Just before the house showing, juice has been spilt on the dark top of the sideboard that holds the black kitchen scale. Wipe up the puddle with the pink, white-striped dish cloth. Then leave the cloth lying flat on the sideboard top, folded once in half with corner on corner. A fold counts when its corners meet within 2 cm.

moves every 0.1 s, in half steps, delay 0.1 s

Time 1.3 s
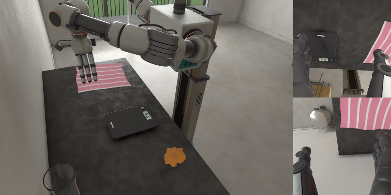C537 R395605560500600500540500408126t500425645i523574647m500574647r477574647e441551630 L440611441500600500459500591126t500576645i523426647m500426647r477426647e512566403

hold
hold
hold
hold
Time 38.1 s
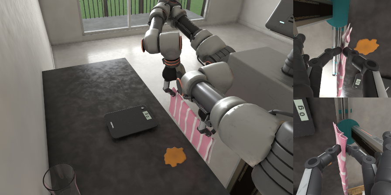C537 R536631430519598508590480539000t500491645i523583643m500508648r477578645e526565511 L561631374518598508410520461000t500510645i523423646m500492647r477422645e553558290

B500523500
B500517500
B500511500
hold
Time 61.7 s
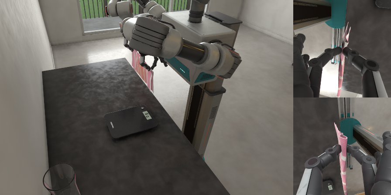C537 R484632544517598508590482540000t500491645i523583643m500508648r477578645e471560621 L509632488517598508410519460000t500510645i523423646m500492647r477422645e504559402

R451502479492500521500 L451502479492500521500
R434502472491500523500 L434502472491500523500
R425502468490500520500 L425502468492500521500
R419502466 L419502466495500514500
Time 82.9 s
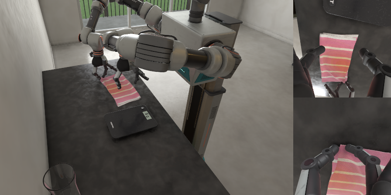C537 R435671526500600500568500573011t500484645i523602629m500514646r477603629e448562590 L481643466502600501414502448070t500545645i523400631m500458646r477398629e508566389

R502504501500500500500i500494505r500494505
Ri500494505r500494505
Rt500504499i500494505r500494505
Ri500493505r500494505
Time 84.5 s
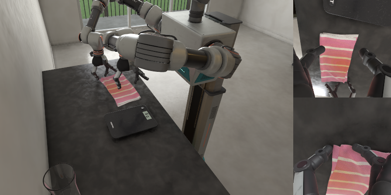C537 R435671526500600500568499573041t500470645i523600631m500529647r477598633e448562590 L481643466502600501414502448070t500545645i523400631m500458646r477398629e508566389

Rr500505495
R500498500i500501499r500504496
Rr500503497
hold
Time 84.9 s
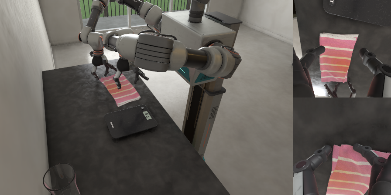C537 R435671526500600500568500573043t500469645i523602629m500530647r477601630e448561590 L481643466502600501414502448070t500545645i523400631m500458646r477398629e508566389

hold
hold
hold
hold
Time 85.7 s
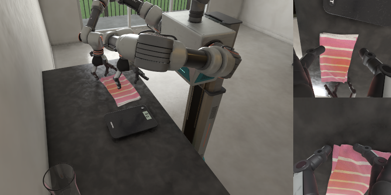C537 R435671526500600500568500573043t500469645i523603629m500530647r477602629e448561590 L481643466502600501414502448070t500545645i523400631m500458646r477398629e508566389

hold
R500500500
hold
R498500499
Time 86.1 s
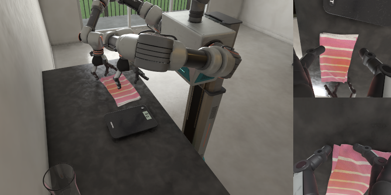C537 R435670526500600500568500573043t500469645i523603629m500530647r477602629e448561591 L481643466502600501414502448070t500545645i523400631m500458646r477398629e508566389

R491498491495500504500
R483498486493500507500
R482502487494500505500
R482506487
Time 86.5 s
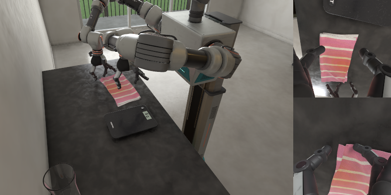C537 R433670524497600497568504573043t500469645i523603629m500530647r477602629e448561591 L481643466502600501414502448070t500545645i523400631m500458646r477398629e508566389

R484506491
R487506493
R491504496
R492504497
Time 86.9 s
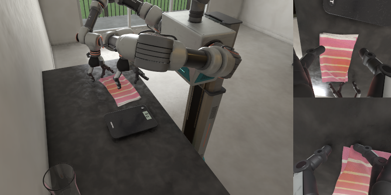C537 R429671522497600496568505573044t500469645i523603629m500530646r477602629e447563589 L481643466502600501414502448070t500545645i523400631m500458646r477398629e508566389

R493504500
R493504500
hold
hold
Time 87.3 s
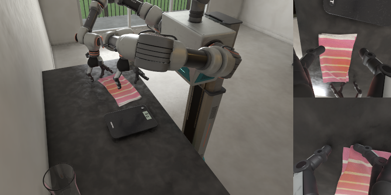C537 R428671522497600496568505573044t500469645i523603629m500530646r477602629e447563588 L481643466502600501414502448070t500545645i523400631m500458646r477398629e508566389

hold
R497496500
R499482502
R502460504
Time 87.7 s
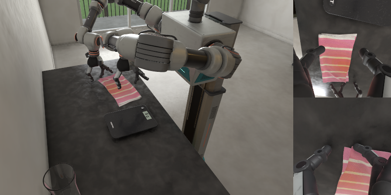C537 R428670522497600496568505573044t500469645i523603629m500530647r477602629e447563588 L481643466502600501414502448070t500545645i523400631m500458646r477398629e508566389

R508438506
R513420509503506500500
R516410516504512498500e535466533
R517418517505514494500
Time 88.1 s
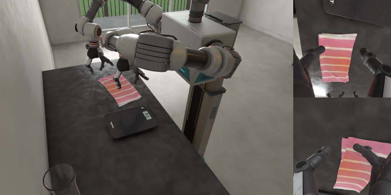C537 R430655524497600497570504571044t500469645i523603629m500530647r477602629e452557593 L481643466502600501414502448070t500545645i523400631m500458646r477398629e508566389

R516432516506516492500
R511452513504516495500
R507472507501514498500
R505488504501508498500
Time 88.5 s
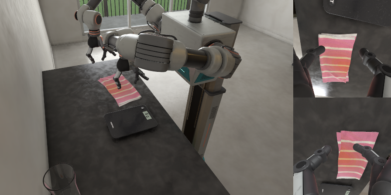C537 R433642527500600499578500563044t500469645i523603629m500530647r477602629e458551599 L481643466502600501414502448070t500545645i523400631m500458646r477398629e508566389

hold
hold
hold
hold
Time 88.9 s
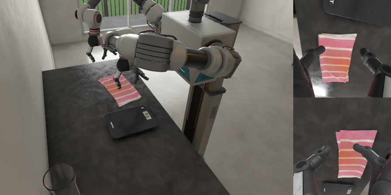C537 R433641527500600500579500561044t500469645i523603629m500530647r477602629e459550599 L481643466502600501414502448070t500545645i523400631m500458646r477398629e508566389

R490524490499500502500
R481552482496500505500
R473574476
R471586475
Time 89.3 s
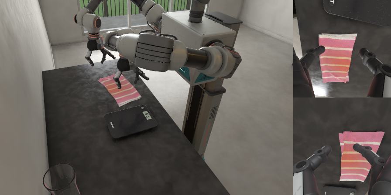C537 R431649525499600499579502561044t500469645i523603629m500530647r477602629e456552596 L481643466502600501414502448070t500545645i523400631m500458646r477398629e508566389

R478586479e459538458
R485576487e467536467
R494554495e480526480
R498532499e490516490
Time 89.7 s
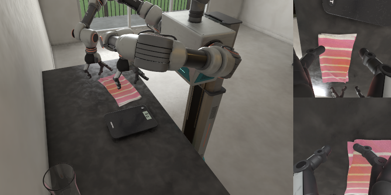C537 R426666521499600499579501561044t500469645i523603629m500530647r477602629e448559587 L481643466502600501414502448070t500545645i523400631m500458646r477398629e508566389

R500518500e495508496
R499514502e495508496
R497512500e496504495
R497510500e497506498
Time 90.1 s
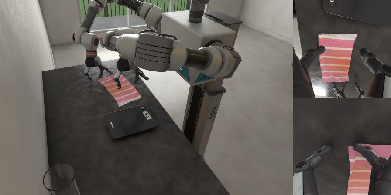C537 R426671521498600499579502561044t500469645i523603629m500530647r477602629e446562585 L481643466502600501414502448070t500545645i523400631m500458646r477398629e508566389

R499506502e499504502
R500502500e500502500
Re500500497
hold
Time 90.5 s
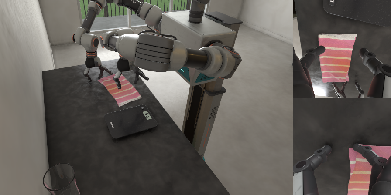C537 R426671521499600499579502561043t500469645i523603629m500530646r477602629e446563585 L481643466502600501414502448070t500545645i523400631m500458646r477398629e508566389

hold
hold
R500494500
R500482500
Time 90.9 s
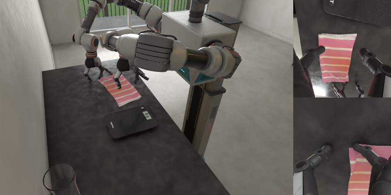C537 R426671521499600499579502561044t500469645i523603629m500530646r477602629e446562584 L481643466502600501414502448070t500545645i523400631m500458646r477398629e508566389

R502456504
R507432507
R512418511e532468535
R517412514e537468541
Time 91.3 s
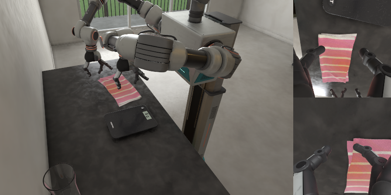C537 R427660522498600498579503561044t500469645i523603629m500530647r477602629e449558588 L481643466502600501414502448070t500545645i523400631m500458646r477398629e508566389

R517418517e536472538
R516430516e532476531
R511452513e522484521
R509472509e513492512
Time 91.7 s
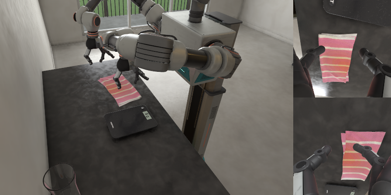C537 R430643525498600498579503561044t500469645i523603629m500530647r477602629e457551597 L481643466502600501414502448070t500545645i523400631m500458646r477398629e508566389

R505488504e506498505
hold
hold
hold
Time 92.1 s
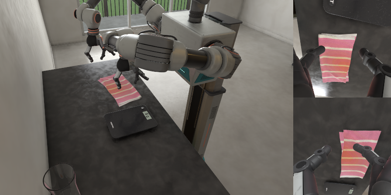C537 R431641526498600498579502561044t500469645i523603629m500530647r477602629e459551599 L481643466502600501414502448070t500545645i523400631m500458646r477398629e508566389

R490532483 L471526492495496506500
R482564467 L442552481492494514500
R478582462 L429570476e481528513
R478586462 L430578477e479544509
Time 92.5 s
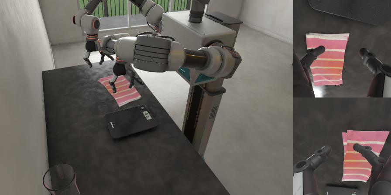C537 R429650522499600499579502561044t500469645i523603629m500530647r477602629e455552593 L473651463496600498416496446070t500545645i523400631m500458646r477398629e506568391

R485586469 L444578482499500502500
R492578480 L464572489
R497556490 L482552494
R500534497e488520489 L494532498
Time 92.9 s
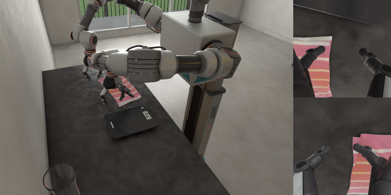C537 R426667516499600499579501561044t500469645i523603629m500530647r477602629e446559581 L462667459497600497416496446070t500545645i523400631m500458646r477398629e501578393

R500520500e494512498 L500522500
R500514500e496510499 L502516501
R500508500 L501508498
L502502497m500499500
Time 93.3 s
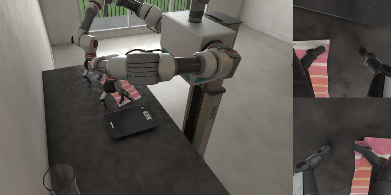C537 R426671516499600499579502561044t500469645i523603629m500530646r477602629e444562580 L462671459496600497416495446069t500545645i523400631m500458646r477398629e500581393

L503502492
L505502489
L507502487m500499501
L505502489m500499501
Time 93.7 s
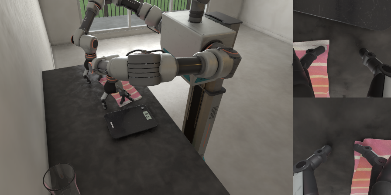C537 R426671516499600499579502561043t500469645i523603629m500530646r477602629e444562580 L463671458496600497416495446070t500545645i523400631m500457646r477398629e501581392

L504502491
L504502491
Rm500501501
hold
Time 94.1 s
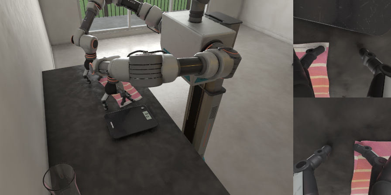C537 R426671515499600498579502561043t500469645i523603629m500530646r477602629e444562580 L464671456496600497416495446071t500545645i523400631m500457647r477398629e502581390

hold
L501504496
L503504492
L506502492
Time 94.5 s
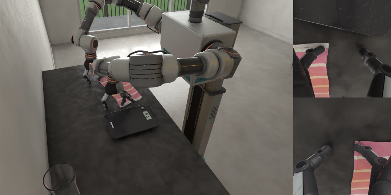C537 R426671516499600498579502561043t500469645i523603629m500530646r477602629e444562580 L464671456496600497416495446071t500545645i523400631m500457647r477398629e503581390

L503502492
L501504496
Lm500501500
hold
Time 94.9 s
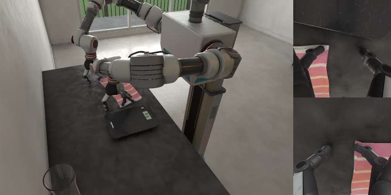C537 R426671515499600498579502561043t500469645i523603629m500530646r477602629e444562580 L465671455496600497416495446071t500545645i523400631m500456647r477398629e503581389

Rm500502502
L500502497
L500500497
Rm500502501 L500496497
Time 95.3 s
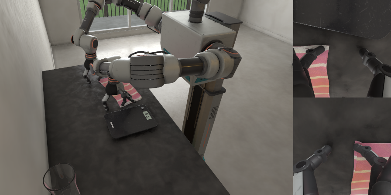C537 R426671515499600498579502561043t500469645i523603629m500529647r477602629e444562580 L465671454496600497416495446070t500545645i523400631m500457647r477398629e503581388

L500488500
R499504502 L499476502
R497496500 L499452502
R497482500 L500432500
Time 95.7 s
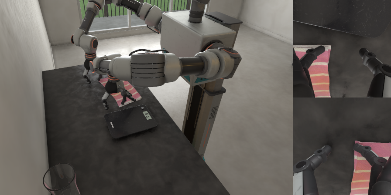C537 R426671515499600499579502561044t500469645i523603629m500530647r477602629e444562580 L465667454496600497416495446070t500545645i523400631m500457647r477398629e504579388

R499456504m500501500 L501418498
R500432510m500499499 L502410497
R506416516 L502418497e520454497
R512410521 L501434498e516462499
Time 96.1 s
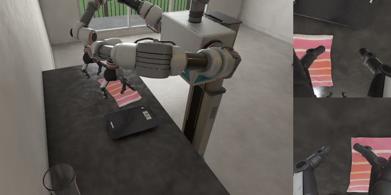C537 R425660517498600498579503561044t500469645i523603629m500531647r477602629e447558584 L465648454496600497416495446070t500545645i523400631m500457647r477398629e508570386

R515418523 L498456499e510476500
R514432522 L497476500
R511454515 L498492499
R507472507 L500498500
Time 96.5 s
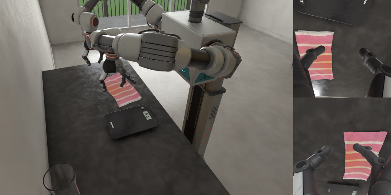C537 R428643522498600498579503561044t500469645i523603629m500530647r477602629e455551593 L465640454496600497416495446070t500545645i523400631m500457647r477398629e510564386

R503488502
L500500500
R499500502
hold
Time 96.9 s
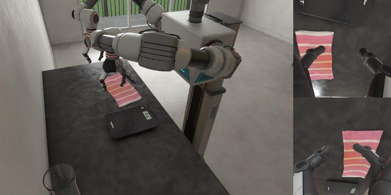C537 R429640522498600498579502561044t500469645i523603629m500530647r477602629e457549595 L465639454496600497416495446070t500545645i523400631m500457647r477398629e511564386

hold
hold
hold
hold
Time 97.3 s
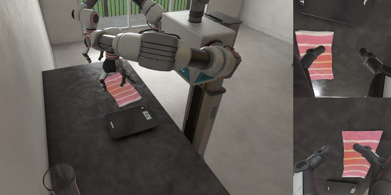C537 R429640523498600498579502561044t500469645i523603629m500530647r477602629e457549595 L465639454496600497416495446070t500545645i523400631m500457647r477398629e511564386

hold
hold
hold
hold
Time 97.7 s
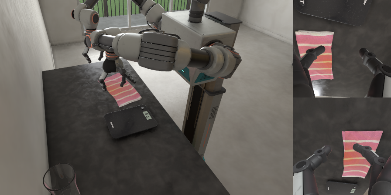C537 R429640523498600498579502561044t500469645i523603629m500530647r477602629e457549595 L465639454496600497416495446070t500545645i523400631m500457647r477398629e511564386

hold
hold
hold
hold
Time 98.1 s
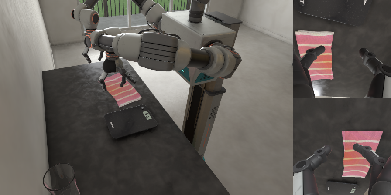C537 R429640523498600498579502561044t500469645i523603629m500530647r477602629e457549595 L465639454496600497416495446070t500545645i523400631m500457647r477398629e510564386

hold
hold
hold
hold
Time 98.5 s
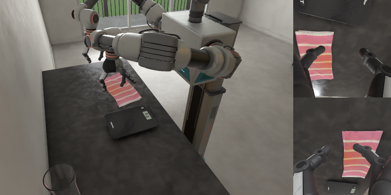C537 R429640523498600498579502561044t500469645i523603629m500530647r477602629e457549595 L465639454496600497416495446070t500545645i523400631m500457647r477398629e510564386

done
